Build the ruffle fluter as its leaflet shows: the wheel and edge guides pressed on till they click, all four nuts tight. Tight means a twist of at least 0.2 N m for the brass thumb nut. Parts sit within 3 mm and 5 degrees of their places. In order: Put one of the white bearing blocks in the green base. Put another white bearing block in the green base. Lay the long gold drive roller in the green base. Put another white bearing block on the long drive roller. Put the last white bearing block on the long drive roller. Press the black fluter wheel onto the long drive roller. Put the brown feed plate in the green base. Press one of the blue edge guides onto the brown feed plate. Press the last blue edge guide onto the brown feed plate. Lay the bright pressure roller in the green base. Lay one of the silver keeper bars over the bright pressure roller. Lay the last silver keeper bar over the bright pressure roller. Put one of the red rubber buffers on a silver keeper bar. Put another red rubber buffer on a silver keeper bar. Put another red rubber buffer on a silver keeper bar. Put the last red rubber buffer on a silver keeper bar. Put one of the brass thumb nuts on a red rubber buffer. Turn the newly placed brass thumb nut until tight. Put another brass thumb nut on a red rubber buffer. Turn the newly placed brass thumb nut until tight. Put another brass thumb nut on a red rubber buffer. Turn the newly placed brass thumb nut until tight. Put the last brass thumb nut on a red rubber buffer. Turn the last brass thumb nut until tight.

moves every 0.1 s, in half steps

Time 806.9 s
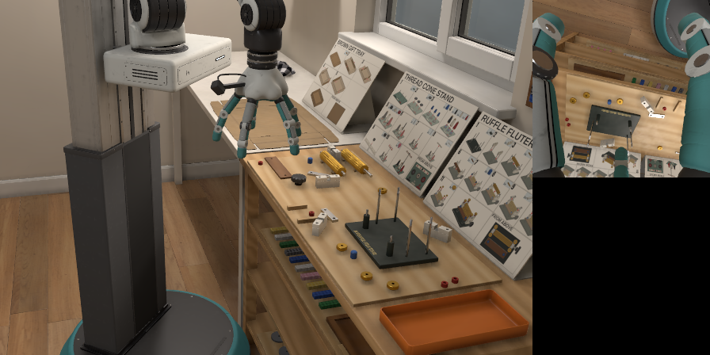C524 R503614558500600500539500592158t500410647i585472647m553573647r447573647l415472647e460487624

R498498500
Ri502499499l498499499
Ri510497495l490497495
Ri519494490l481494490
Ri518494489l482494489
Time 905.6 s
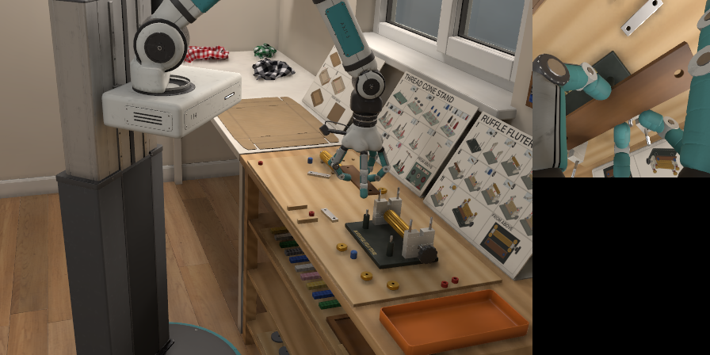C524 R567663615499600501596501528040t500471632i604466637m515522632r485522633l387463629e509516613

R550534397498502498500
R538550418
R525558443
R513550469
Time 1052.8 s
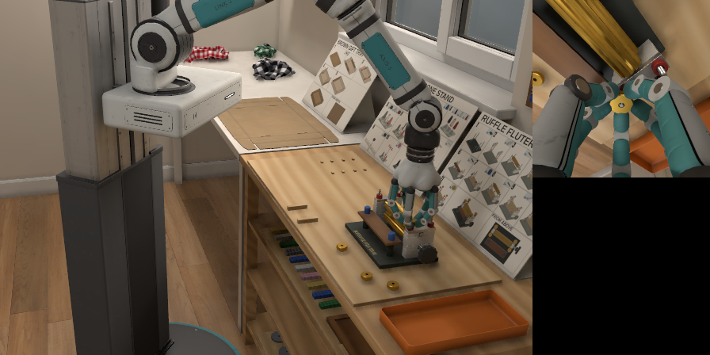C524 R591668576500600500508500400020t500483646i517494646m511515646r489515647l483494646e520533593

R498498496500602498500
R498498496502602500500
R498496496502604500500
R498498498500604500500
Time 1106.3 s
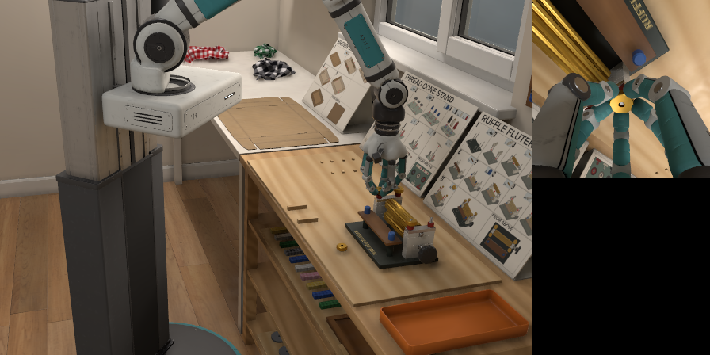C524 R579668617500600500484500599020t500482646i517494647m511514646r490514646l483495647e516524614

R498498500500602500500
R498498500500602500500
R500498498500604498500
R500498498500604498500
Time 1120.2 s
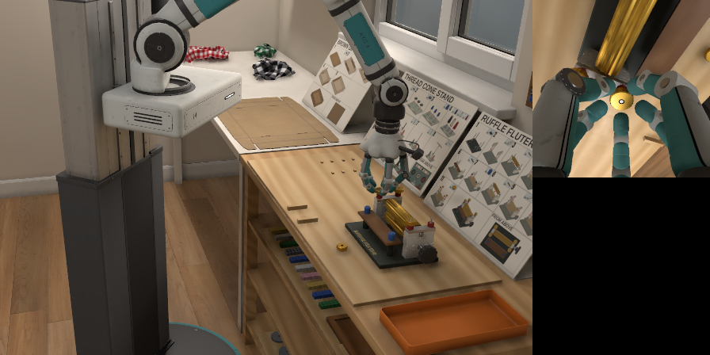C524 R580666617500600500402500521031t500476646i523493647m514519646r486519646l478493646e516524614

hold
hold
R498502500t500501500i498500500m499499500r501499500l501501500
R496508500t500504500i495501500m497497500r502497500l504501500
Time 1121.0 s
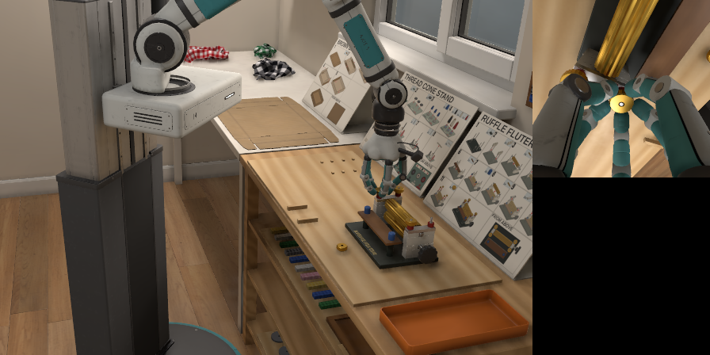C524 R579668617501600500403501523023t500481647i519494648m511516647r489516647l482494647e516524614

R498498500500544500500t500502499i495501498m497496498r502497498l503501498
R498498498500584500500t500507496i488504494m493491494r506491494l509503494
R498500498500602500500t500510494i483506491m489487491r508487491l514504492
R498498498500604500500t500511493i483506490m489486490r509486491l515504491
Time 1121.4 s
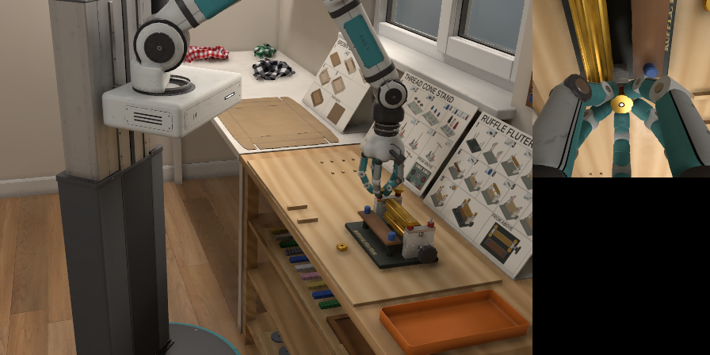C524 R579668617500600500433500575020t500482646i518495647m511515647r490515646l483495646e516524614

R498496500500602500500t500512494i482506490m488485490r510485491l516505491
R498496500500602500500t500512493i481506489m488485489r510485490l517505490
R498496500500604500500
R498498500500604498500
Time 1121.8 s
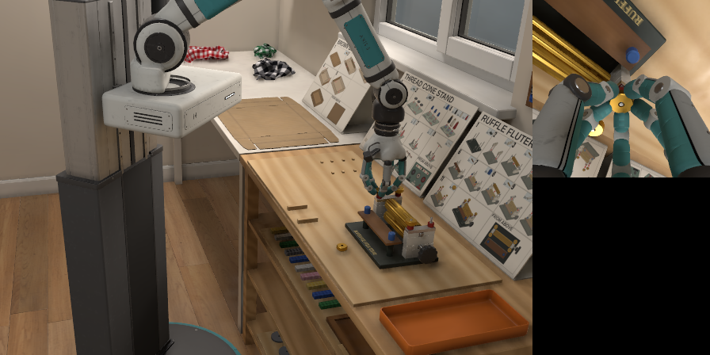C524 R579668617500600499505501600020t500482646i517495647m511514646r490515646l483494646e516525614

R498498498500602498500
R498496498502602500500
R498496498502604500500
R498498500500604500500
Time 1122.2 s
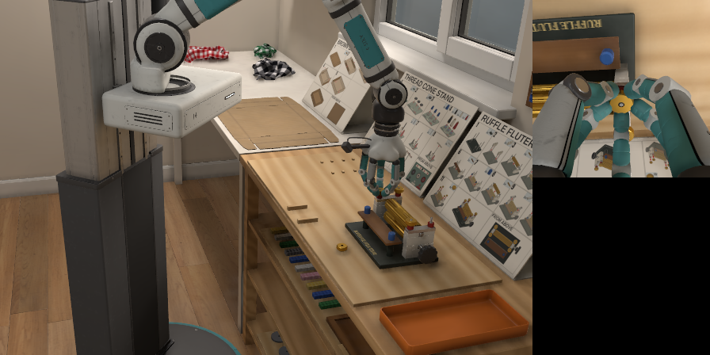C524 R579668617500600500574500568020t500482646i517495647m511514646r490515646l483494646e516525614

R498496500500602500500
R498496500502602498500
R498498498502604498500
R498496498500604500500
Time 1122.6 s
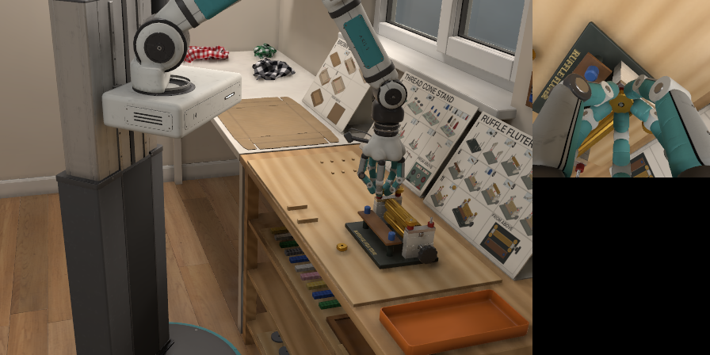C524 R579668617501600500600499496020t500482646i517495647m510514646r490515646l483494646e516524614

R498496500500602500500
R498498500500602500500
R498496498502604498500
R498496498502604498500
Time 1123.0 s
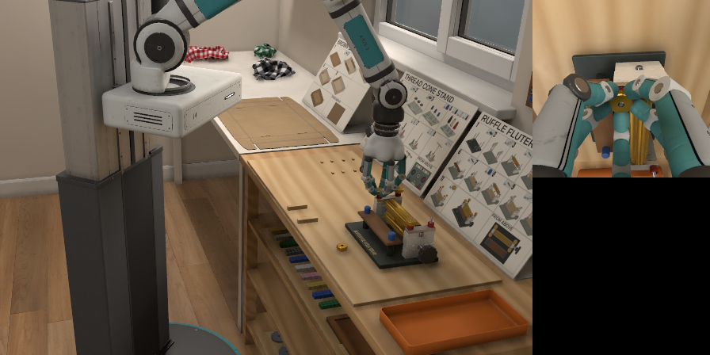C524 R579668617501600500569499427020t500482646i517495647m510514646r490515646l483494646e516525614

R498498500500602500500
R498498500500602500500
R498496500500604500500
R498496498500604498500
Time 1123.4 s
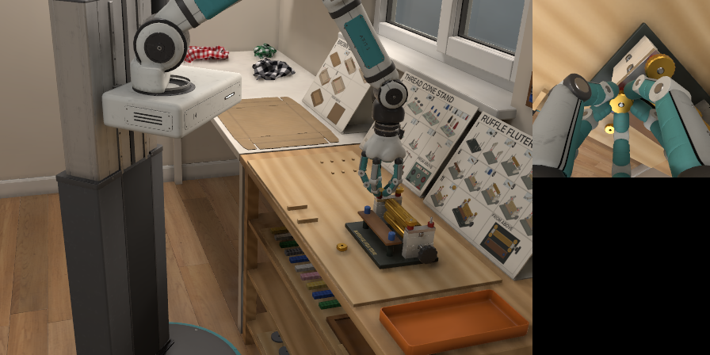C524 R579668617500600500498500400020t500482646i517495647m510515646r489515646l483494646e517525614

R498498498500602498500
R498498500502602498500i481504489m490485490l517506490
R498498500502604500500
R498498498500604500500
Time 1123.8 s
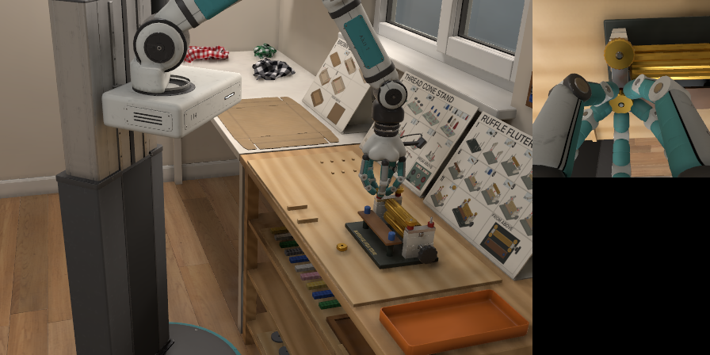C524 R579668617500600500428500430020t500482646i517494647m511514646r490515646l483494646e517525614

R498498500500602500500
R498496500500590500500
R498498498500552500500
hold
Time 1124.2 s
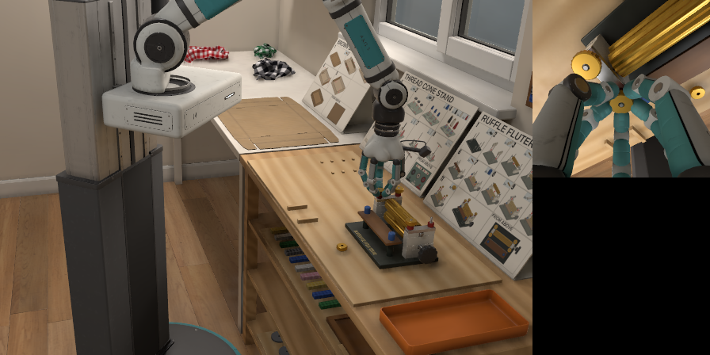C524 R579668617500600500403500475020t500482646i517494647m511514646r490515646l483494646e517525614

Rt500510495i485504492m490489493r508488493l513504493
Rt500509496i486504493m491491494r507489494l511503494
Rt500506497i491503495m494494496r504493496l508502496
Rt500502499i498501499m499498499r501498499l502501499
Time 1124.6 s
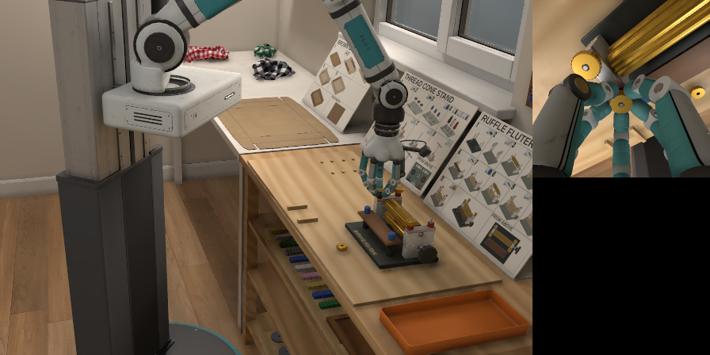C524 R579668617500600500403500475022t500481646i518494647m511515647r489516647l482494646e517525614

R498498500t500500499i500499500m501500500r500500499l500501500
R498496500t500499500i500499500l500500499
R498494498500486498500i500499499m500500499r500500499l500500499
R498492498500448498500t500499500i500500499m500500499r500501500l499500500
R498488498500412500500t500497499i503499499m502502499r499502500l497499500
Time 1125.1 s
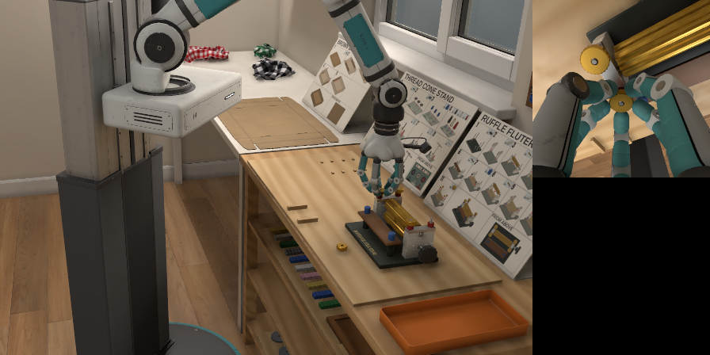C524 R579667617501600499413500450025t500480646i519494647m512517647r488517646l481493646e516524614

R498490500500398500500i503499500r498502500
R498496500500396500500t500498500m502502500
R496500498500394500500i502499500r499501500
R496498498500394500500t500499501i501500500l499500500
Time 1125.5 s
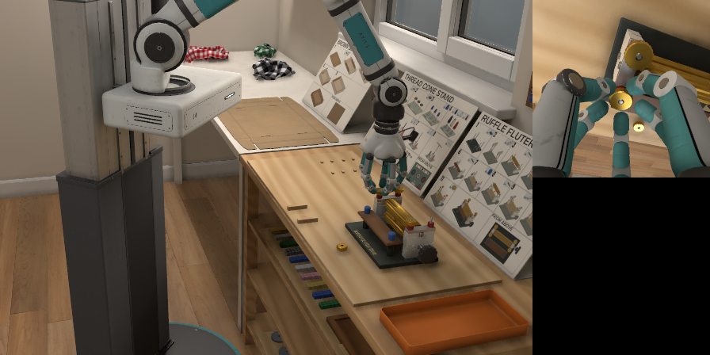C524 R579667617501600500475500403030t500477646i522493646m514518646r486519646l478493646e516524614

R498498498500396500500
R498498500498396500500
R498498498498394500500
R498498498500394500500
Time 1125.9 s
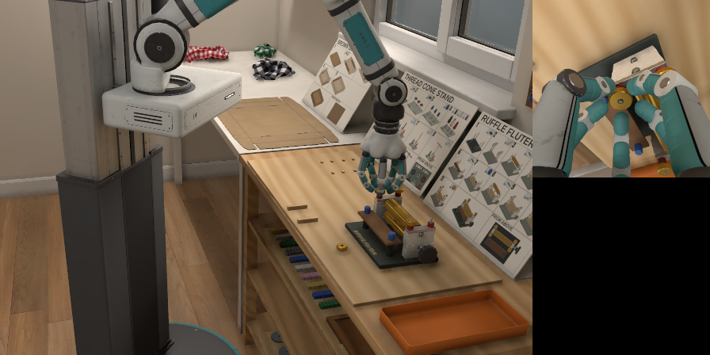C524 R580667617501600500551499414031t500476647i522493646m514519646r486519646l478493646e516524614

R498498498500396502500m500501500
R496498500500396500500
R498498500500394500500
R498498498498394500500
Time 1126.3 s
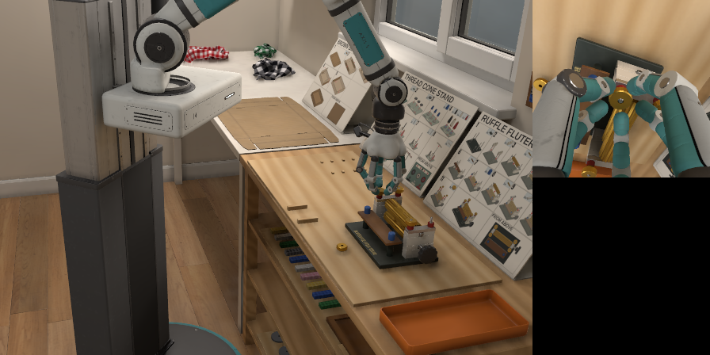C524 R580667617500600500597500477031t500476647i522493646m514519646r486519646l478493646e516524614

R498498498498394500500
R498498500500394500500
R498498500500396500500
R498498498500396500500
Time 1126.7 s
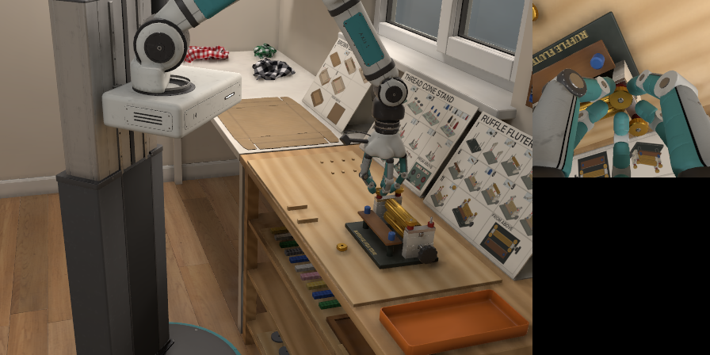C524 R580667617501600500585500553031t500476647i522493646m514519646r486519646l478493646e516524614

R496498498500394500500
R496498498500394500500
R498498500498396500500
R498496500498408500500
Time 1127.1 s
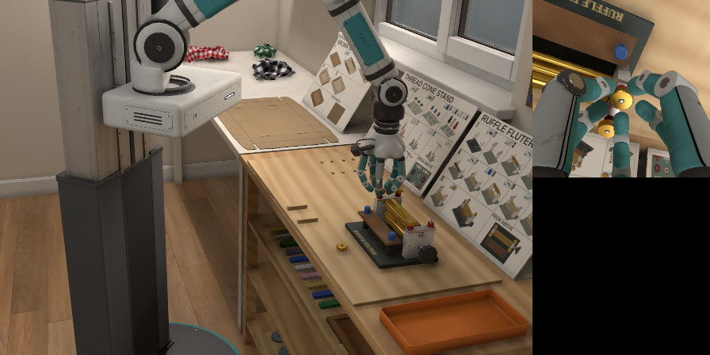C524 R579667617500600500523500597031t500476647i522493646m514519646r486519646l478493646e516524614

R498498500500448500500
R498498498500484500500
hold
hold
R498502498t500502500i498501500m499499500r501498500l501500500
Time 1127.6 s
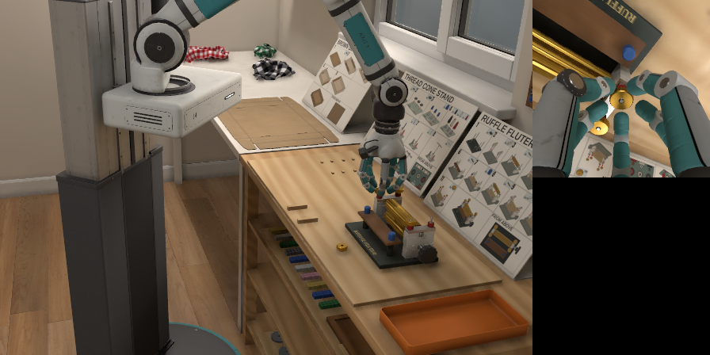C524 R579667617500600499508501600031t500476647i522493646m514519646r486519646l478493646e516524614

R498508498t500505500i496501500m497496500r503496500l504501500
Rt500505500i496501500
Rt500505500i495501500m497496500r503496500l504501500
Rt500501500i495502500m497496500r503496500l504501500
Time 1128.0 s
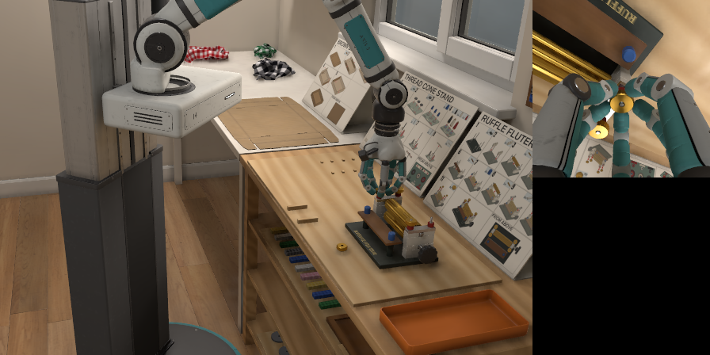C524 R579668617500600499508501600023t500481647i519494647m512516647r489516647l481494646e516525614

R498498500500508500500i500500499m500500499r500500499l504502500
R498498500500544500500t500506497i493502496m496494496r504494496l506502497
R498498498502582500500t500511494i486505492m492489492r508488492l512504492
R498498498502600500500t500515492i481507489m488485490r511484489l517505489
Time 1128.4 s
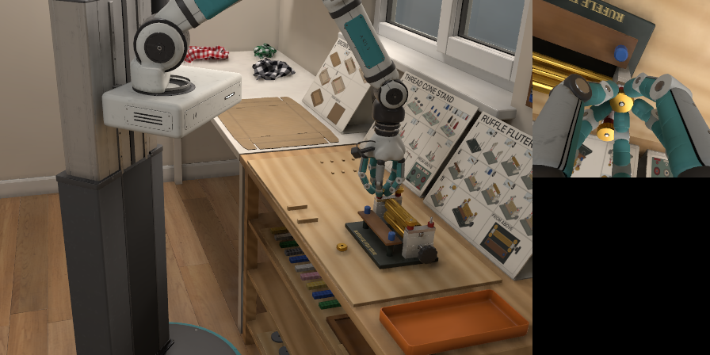C524 R579668617500600500539500592021t500482647i518493647m511515646r490515646l483495646e517525614

R498498500500604500500
R498496500500604500500
R498496500500604498500i483508490m490486491
R498496500500604498500
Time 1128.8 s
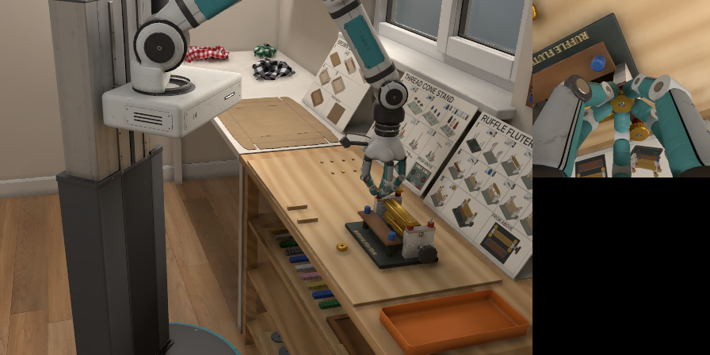C524 R579668617500600500593500537020t500483646i517493646m511515646r490515646l483494646e517525614

R498496500502604500500
R500496500502604500500
R500496500500604500500
R500496500500604500500r509484490
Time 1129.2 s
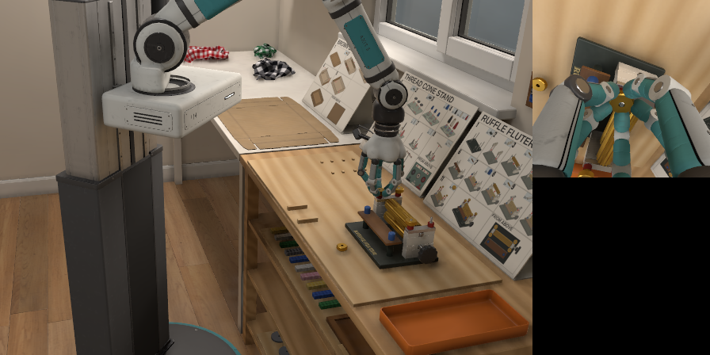C524 R579668617500600500592500461020t500483646i517494646m511515646r490515646l483494646e517525614

R500496500500604498500
R500496498500604498500
R500496498502604500500
R500496498502604500500
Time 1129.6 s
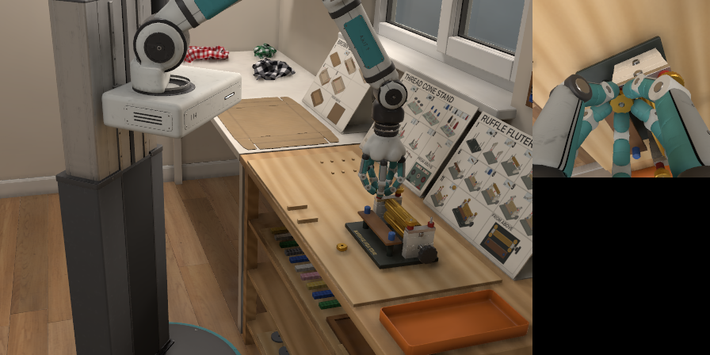C524 R579668617500600500537500407020t500483646i517493646m511515646r490515646l483495646e517525614

R500496498500602500500i484509490
R500496500500594500500
R500496498500584498500
R500496498500580498500t500512494i484511490r506481490l517501491
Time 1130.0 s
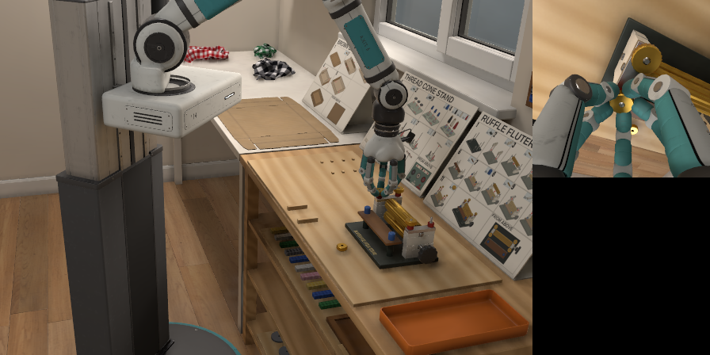C524 R579668617500600500468500405020t500482646i517493646m513513646r492517646l483497646e517525614

R500496498500580500500i485511490m487488491l517499491
R498496498500580500500t500513493i486512490m485490491r505480489l518496491
R498496498500580500500i487513490m484492491l519494490
R498496500500582500500
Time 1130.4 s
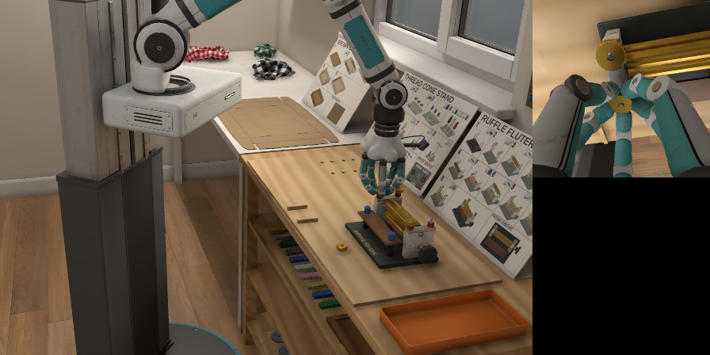C524 R580668617500600500421500439020t500483646i515492646m514511646r492517646l482499646e517525614

R498496500500576500500i488515490m482494491r504479489l520492490
R498496498500548500500
Ri488516490m479495491r502478489l521490490
Ri489516491l518499490
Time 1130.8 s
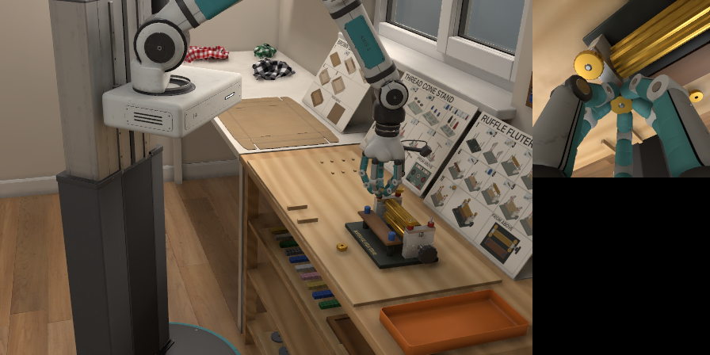C524 R580668617500600500405500470020t500483646i515492645m515511646r492518647l486489645e517525614

Ri490516492l515506491
R496498500500500500500t501511494i492515493r502475488l512510492
R496498500t501511494l512511492
Rt501511494i491506494m481494490r503475487l513513491
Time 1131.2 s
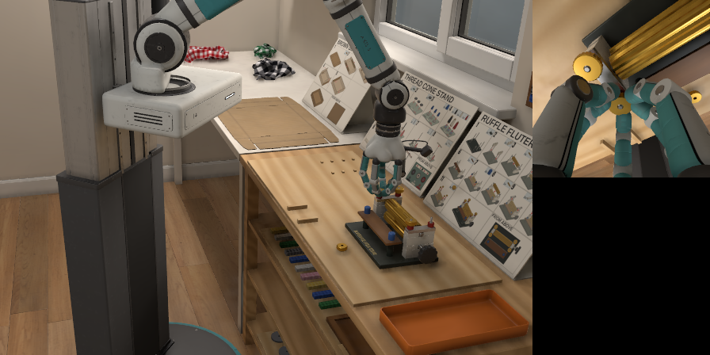C524 R580668616500600500405500470020t500484646i515499645m512513646r490518647l486488645e517525614

hold
Rt501509495i492504495m484494492r504478489l511511493
Rt500504498i497502498m494497497r502491496l505505497
R494496503500504500500t500499500i500501500m501500500r500499500l500499500
Ri501501500m500501500r499500500
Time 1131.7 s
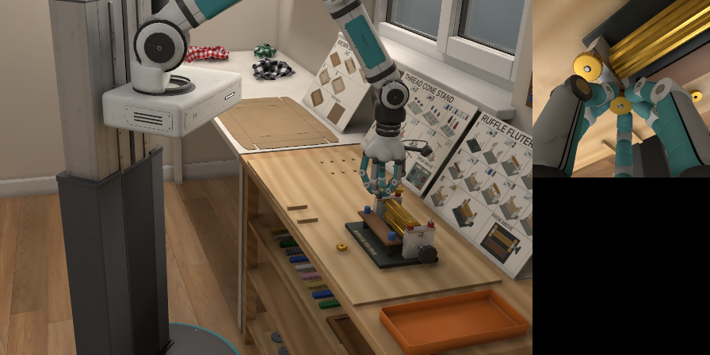C524 R580668617500600500404500472023t500482646i517498646m514513646r491520648l485487645e517525614

Rt500499500i500501500m499501500r498500500l499500500
R494486501i500501499m499501499
R494470501t500498500i501500499m500502500r498501500l498500500
R492460497500492498500t500494499i505498499m502506499r496504499l494500500
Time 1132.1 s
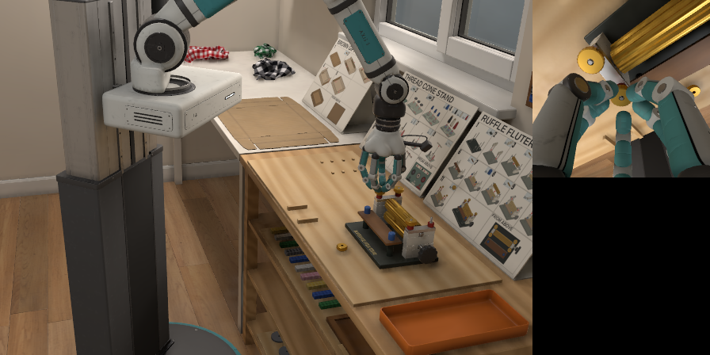C524 R579664617500600500404500471026t500480646i518498645m514515646r489520647l484487645e515523614

R489460489500482500500t500490500i510495501m504509501r494505500l489501501
R482472478500466500500t500489500i511494501m505510500r493506499l487501501
R473488468500448500500i508495502r495504500l490501501
R464498461500432500500i505496501m502504500l495501500
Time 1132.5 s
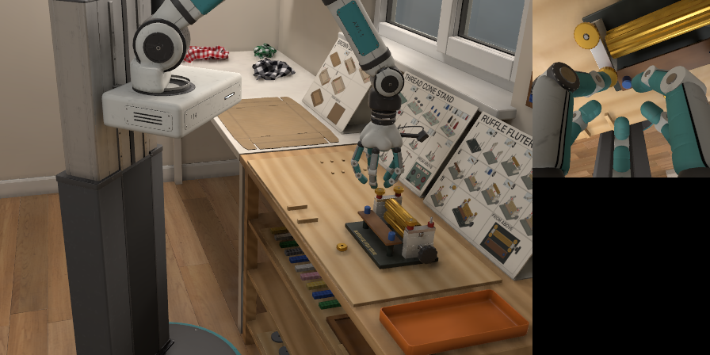C524 R575659612500600500418500443046t500469646i529492646m519525646r482526647l471489646e511518612

R460498456500422500500l498501500
R457500454500418500500l499501500
R457502454500418500500
R457520454500418500500
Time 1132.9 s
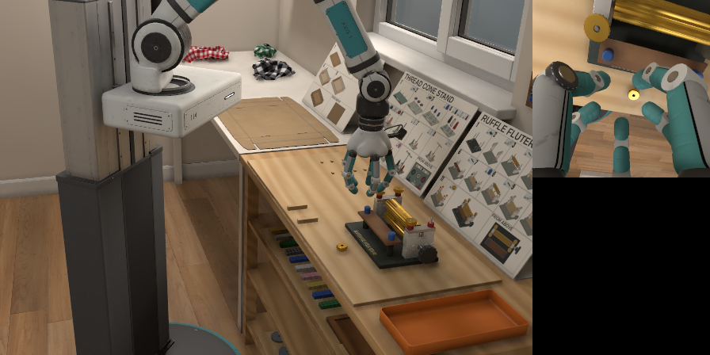C524 R566660602501600500466501406048t500468646i530490647m519526646r482526647l470490646e507514607

R459540454500418500500
R459558454498418500500
R459572454498418500500
R462578460500426500500
